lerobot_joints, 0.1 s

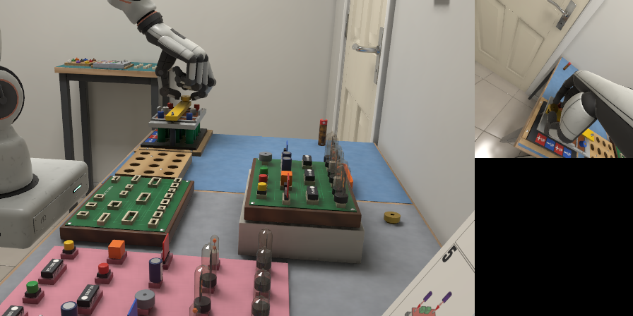R joints -61 -6 125 -59 59 71, 375 356 88, 0 0 -100, 100 1 0, 10, tips 24 44 155, 25 88 157, 9 62 105, -14 57 94, -31 56 84. Torso joints 366. Base. Camera 609 -862 338, -8 95 -31, 100 9 4
{"j1.pos": -61.4, "j2.pos": -6.4, "j3.pos": 125.0, "j4.pos": -59.1, "j5.pos": 58.7, "j6.pos": 70.7, "grip.pos": 7, "thumb_x.pos": 24.2, "thumb_y.pos": 43.7, "thumb_z.pos": 154.8, "index_x.pos": 24.7, "index_y.pos": 88.4, "index_z.pos": 157.1, "middle_x.pos": 8.9, "middle_y.pos": 61.7, "middle_z.pos": 105.0, "ring_x.pos": -14.0, "ring_y.pos": 57.0, "ring_z.pos": 93.8, "little_x.pos": -30.5, "little_y.pos": 55.7, "little_z.pos": 84.2, "t1.pos": 365.6, "forward.pos": 0.0, "left.pos": 0.0, "turn_left.pos": 0.0}

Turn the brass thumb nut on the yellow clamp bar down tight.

{"j1.pos": -64.2, "j2.pos": -0.3, "j3.pos": 118.4, "j4.pos": -62.4, "j5.pos": 74.7, "j6.pos": 81.8, "grip.pos": 0, "thumb_x.pos": 25.2, "thumb_y.pos": 51.7, "thumb_z.pos": 151.8, "index_x.pos": 26.7, "index_y.pos": 80.4, "index_z.pos": 153.1, "middle_x.pos": 8.9, "middle_y.pos": 61.7, "middle_z.pos": 100.0, "ring_x.pos": -14.0, "ring_y.pos": 57.0, "ring_z.pos": 89.8, "little_x.pos": -29.5, "little_y.pos": 56.7, "little_z.pos": 80.2, "t1.pos": 365.7, "forward.pos": -0.2, "left.pos": 0.2, "turn_left.pos": 0.0}
